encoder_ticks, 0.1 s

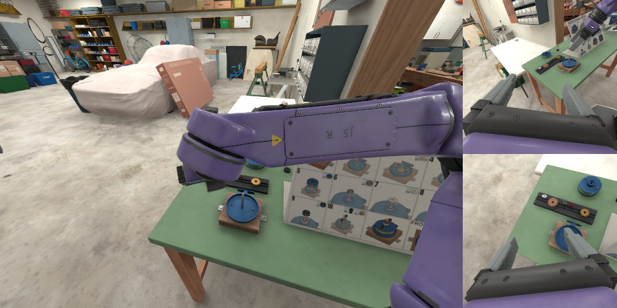R joints 152 31 75 119 80 91 54, 416 -35 235, 61 4 -79, 7 -100 0, 94. L joints 140 94 77 103 120 88 -89, 435 341 318, 43 -84 -32, -88 -31 -36, 94. Torso joints 613. Base. Camera 135 -21 495, 79 -20 -58, -25 -97 0
3772,2395,2902,3399,2962,3080,2660,94,3644,3121,2929,3219,3417,3055,1036,94,613,0,0,2048

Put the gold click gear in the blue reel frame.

3773,2396,2902,3400,2962,3081,2660,94,3645,3122,2930,3220,3417,3055,1037,94,613,0,0,1969
